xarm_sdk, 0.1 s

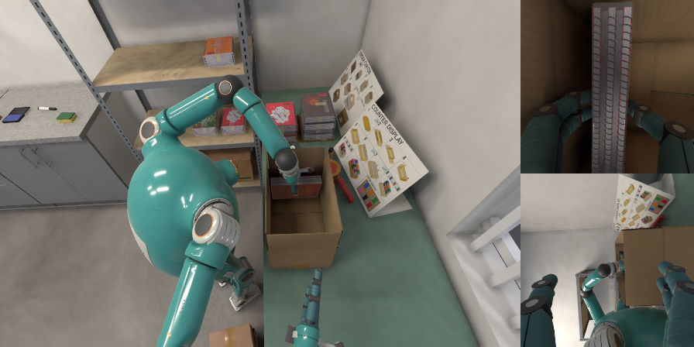R 114 -506 340, 80 60 0, 0 0 -100, 126, tips 0 -75 146, 12 74 146, -12 74 147. L 385 -136 148, 33 14 -93, -59 -74 -32, 35, tips 0 31 145, 12 -22 147, -12 -21 146. Base. Camera -61 -611 1015, 32 54 -78, 80 -60 -9
right.set_servo_cartesian([113.9, -505.7, 340.3, -89.9, 0.1, -52.9])
right.set_gripper_position(850)
right.move_thumb(0.0, -75.3, 145.6)
right.move_index(11.5, 73.8, 146.3)
right.move_middle(-11.5, 73.9, 146.5)
left.set_servo_cartesian([385.2, -136.3, 147.5, -161.1, -9.0, -41.9])
left.set_gripper_position(239)
left.move_thumb(0.0, 30.9, 144.6)
left.move_index(11.5, -22.0, 146.6)
left.move_middle(-11.5, -21.1, 146.2)
base.move(0.0, 0.0, 0.0)

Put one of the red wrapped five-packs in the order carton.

right.set_servo_cartesian([113.2, -505.8, 341.0, -89.8, 0.0, -52.9])
right.set_gripper_position(848)
right.move_thumb(0.0, -75.2, 145.7)
right.move_index(11.5, 73.7, 146.5)
right.move_middle(-11.5, 74.4, 146.8)
left.set_servo_cartesian([387.8, -133.1, 154.7, -157.9, -9.1, -42.4])
left.set_gripper_position(303)
left.move_thumb(0.0, 34.9, 144.6)
left.move_index(11.5, -31.0, 146.6)
left.move_middle(-11.5, -30.2, 146.2)
base.move(-0.1, 0.0, 0.0)
